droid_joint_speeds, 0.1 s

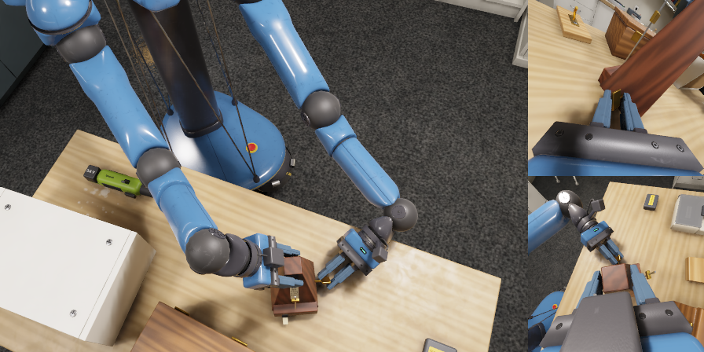R joints -10 68 57 35 -100 -46, 748 33 175, 21 61 -76, 94 -33 0, 51. L joints 9 58 34 70 -86 114, 771 108 35, 23 -91 -34, -89 -34 32, 20. Torso joints 391. Camera 943 -50 1062, -42 11 -90, 39 92 -7

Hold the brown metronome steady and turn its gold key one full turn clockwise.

[-0.01, 0.01, -0.01, 0.00, 0.01, 0.00, 0.68, 0.00, -0.01, 0.04, -0.04, 0.00, -1.86, 0.83, 0.000]
